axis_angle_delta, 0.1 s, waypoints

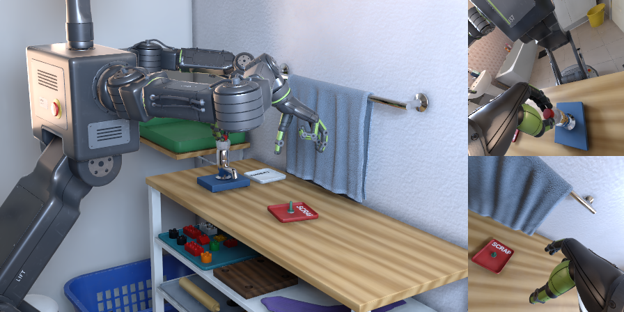R 419 -351 223, -1 1 -100, 94 -33 -1, 93, tips 15 -7 124, 24 101 125, 7 101 126, -10 40 66, -22 39 60. L 486 67 157, 0 0 -100, 92 40 0, 17, tips 15 -29 124, 24 -60 125, 6 -61 125, -10 -43 56, -22 -42 51. Base. Camera -692 -1605 681, 57 78 -28, 81 -59 0

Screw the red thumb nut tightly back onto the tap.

right position: 0.0 0.0 0.0; gripper: 9.2; thumb: 0.0 0.0 0.0; index: 0.0 0.0 0.0; middle: 0.0 0.0 0.0; ring: 0.0 0.0 -0.1; little: 0.0 0.0 0.0
left position: 0.0 0.0 -0.2; rotation: 0.95 -0.32 -0.04 0.4; gripper: 2.2; thumb: 0.0 0.3 0.0; index: 0.0 -0.4 0.0; middle: 0.0 -0.4 0.0; ring: 0.0 0.0 0.0; little: 0.1 0.1 0.1
base: 0.0 0.0 0.0
